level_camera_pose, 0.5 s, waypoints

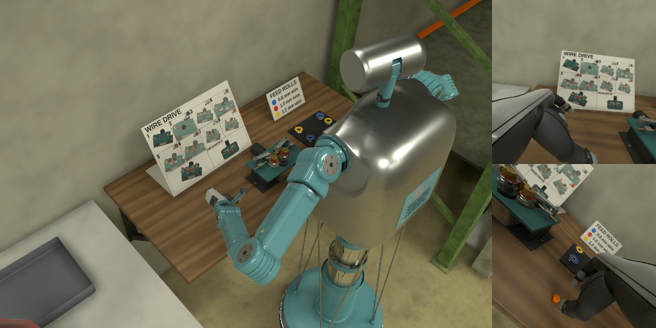R 377 1400 1410, 0 100 0, -67 0 74, 17, tips 15 24 124, 15 69 125, 7 43 74. L -71 1304 1065, 36 67 65, 87 0 -49, 54, tips 15 0 125, 15 -94 125, 6 -43 74. Base. Camera 1461, 0 73 68, 100 0 0
R594850603500600500433500574017t500500500i500500500m500500500 L482826516536567565587500451054t500500500i500500500m500500500 B500500500

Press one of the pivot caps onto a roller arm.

Rt500499500 L481826514534567566589500454054
